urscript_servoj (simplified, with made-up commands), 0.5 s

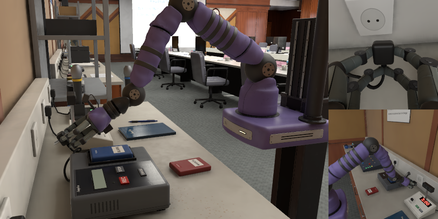R joints 4 50 9 104 10 -32 79, 758 23 80, 84 0 -54, -2 -100 -4, 28, tips 18 -22 146, 18 23 146, -18 6 142, -18 -5 142. Torso joints 534. Camera 737 956 399, -29 -93 -24, -95 30 0
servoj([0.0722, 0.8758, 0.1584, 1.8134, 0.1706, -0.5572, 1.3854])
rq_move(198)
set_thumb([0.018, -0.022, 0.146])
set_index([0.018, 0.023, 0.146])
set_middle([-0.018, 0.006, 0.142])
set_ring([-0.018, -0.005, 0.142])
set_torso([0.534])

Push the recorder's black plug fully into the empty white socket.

servoj([0.0540, 1.1281, 0.1698, 1.7734, 0.0431, -1.2178, 1.4041])
rq_move(228)
set_thumb([0.018, 0.020, 0.121])
set_index([0.018, -0.032, 0.106])
set_middle([-0.018, -0.030, 0.112])
set_ring([-0.018, 0.030, 0.112])
